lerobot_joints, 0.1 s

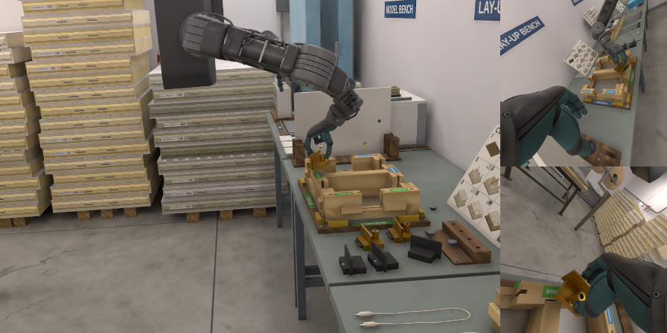R joints 73 38 -103 93 117 -60 -109, 416 -81 174, 12 17 -98, -82 58 0, 33, tips 16 23 124, 24 71 126, 6 71 125, -10 43 55. L joints 66 95 -77 125 102 -46 -27, 412 334 344, 0 0 -100, -64 77 0, 53, tips 15 -13 124, 23 -80 125, 6 -81 126, -10 -40 66. Torso joints 547. Base. Camera -64 -1671 657, 14 94 -30, 98 -16 -6
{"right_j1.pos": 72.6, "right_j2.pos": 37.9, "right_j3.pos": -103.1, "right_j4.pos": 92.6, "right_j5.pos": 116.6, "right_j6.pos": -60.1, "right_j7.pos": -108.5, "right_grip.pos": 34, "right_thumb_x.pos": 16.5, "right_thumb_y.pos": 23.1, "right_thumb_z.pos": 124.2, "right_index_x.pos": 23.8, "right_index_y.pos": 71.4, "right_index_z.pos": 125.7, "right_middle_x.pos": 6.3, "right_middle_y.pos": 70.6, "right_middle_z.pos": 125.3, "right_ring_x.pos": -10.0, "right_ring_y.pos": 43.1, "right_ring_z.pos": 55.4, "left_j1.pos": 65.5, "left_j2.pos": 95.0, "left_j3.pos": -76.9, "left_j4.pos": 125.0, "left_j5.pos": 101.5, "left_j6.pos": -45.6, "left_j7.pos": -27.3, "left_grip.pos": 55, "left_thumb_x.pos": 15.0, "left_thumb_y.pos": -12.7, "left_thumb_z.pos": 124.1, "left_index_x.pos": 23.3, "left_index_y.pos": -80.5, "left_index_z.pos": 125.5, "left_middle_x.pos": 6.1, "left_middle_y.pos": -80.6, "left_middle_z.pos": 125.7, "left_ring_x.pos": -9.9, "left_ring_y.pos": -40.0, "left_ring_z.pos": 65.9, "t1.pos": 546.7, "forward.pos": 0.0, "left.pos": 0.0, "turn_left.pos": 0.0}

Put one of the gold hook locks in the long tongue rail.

{"right_j1.pos": 73.3, "right_j2.pos": 26.6, "right_j3.pos": -102.9, "right_j4.pos": 82.8, "right_j5.pos": 117.8, "right_j6.pos": -69.8, "right_j7.pos": -118.8, "right_grip.pos": 19, "right_thumb_x.pos": 18.2, "right_thumb_y.pos": 42.3, "right_thumb_z.pos": 119.1, "right_index_x.pos": 22.6, "right_index_y.pos": 60.3, "right_index_z.pos": 123.4, "right_middle_x.pos": 6.0, "right_middle_y.pos": 61.9, "right_middle_z.pos": 122.6, "right_ring_x.pos": -10.0, "right_ring_y.pos": 42.4, "right_ring_z.pos": 56.1, "left_j1.pos": 65.6, "left_j2.pos": 95.0, "left_j3.pos": -76.9, "left_j4.pos": 125.0, "left_j5.pos": 101.6, "left_j6.pos": -45.5, "left_j7.pos": -27.5, "left_grip.pos": 55, "left_thumb_x.pos": 15.2, "left_thumb_y.pos": -12.3, "left_thumb_z.pos": 124.1, "left_index_x.pos": 23.3, "left_index_y.pos": -80.3, "left_index_z.pos": 125.5, "left_middle_x.pos": 6.2, "left_middle_y.pos": -80.4, "left_middle_z.pos": 125.7, "left_ring_x.pos": -9.9, "left_ring_y.pos": -40.0, "left_ring_z.pos": 66.0, "t1.pos": 546.7, "forward.pos": 0.0, "left.pos": -0.1, "turn_left.pos": 0.0}
